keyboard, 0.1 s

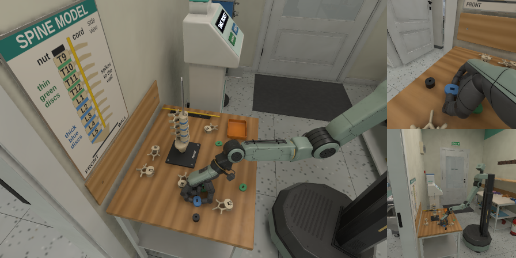R 7 825 404, -7 88 -47, -99 -2 11, 16, tips 23 31 129, 23 80 130, 8 53 81, -13 49 72. Base. Camera 825, -1 71 71, 100 1 0

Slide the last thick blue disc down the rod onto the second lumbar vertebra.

> r9 x3
